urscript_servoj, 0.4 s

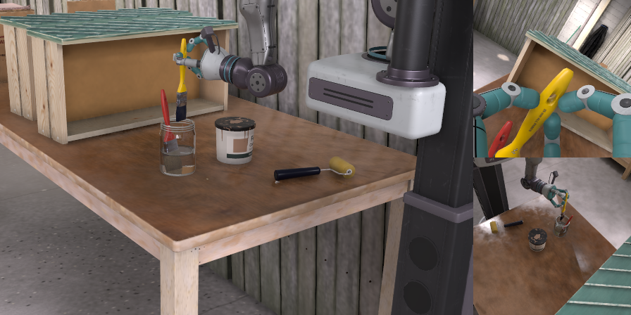R joints -15 75 115 -107 89, 556 132 275, 96 25 11, 25 -97 1, 17, tips 0 -19 110, 11 7 109, -12 7 109. Torso joints 743. Camera -637 923 524, 74 -59 -32, -62 -79 3
servoj([-0.2569, 1.3169, 2.0054, -1.8621, 1.5616])
rq_move(219)
set_thumb([0.000, -0.019, 0.110])
set_index([0.011, 0.007, 0.109])
set_middle([-0.012, 0.007, 0.109])
set_torso([0.743])

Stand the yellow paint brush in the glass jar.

servoj([-0.2516, 1.5318, 1.8152, -1.9027, 1.5612])
rq_move(250)
set_thumb([0.000, -0.010, 0.105])
set_index([0.008, 0.001, 0.105])
set_middle([-0.009, 0.002, 0.106])
